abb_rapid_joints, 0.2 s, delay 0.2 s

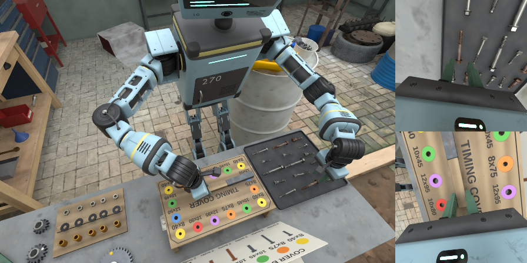R joints 96 51 -83 91 99 -72 127, 526 -239 135, 1 38 -92, 100 -1 1, 21. L joints 83 24 -60 61 -120 95 -65, 610 237 74, -2 1 -100, -100 7 2, 29. Torso joints 463. Base. Camera 806 -358 838, -61 20 -77, 34 94 -2
T_ROB_R: MoveAbsJ [95.5,51.0,-82.8,91.1,99.0,-72.2,126.8], vmax, fine, tool0;
T_ROB_R: g_MoveTo 20.9;
T_ROB_L: MoveAbsJ [83.3,24.0,-59.8,60.7,-119.6,94.7,-64.7], vmax, fine, tool0;
T_ROB_L: g_MoveTo 29.5;
Set_torso [463.1];
Set_base [0.0,0.0,0.0];

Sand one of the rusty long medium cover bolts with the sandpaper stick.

T_ROB_R: MoveAbsJ [95.5,51.0,-82.8,91.1,99.0,-72.1,126.7], vmax, fine, tool0;
T_ROB_R: g_MoveTo 0.4;
T_ROB_L: MoveAbsJ [82.4,22.4,-59.5,56.6,-121.1,91.7,-59.4], vmax, fine, tool0;
Set_base [0.1,0.0,0.0];
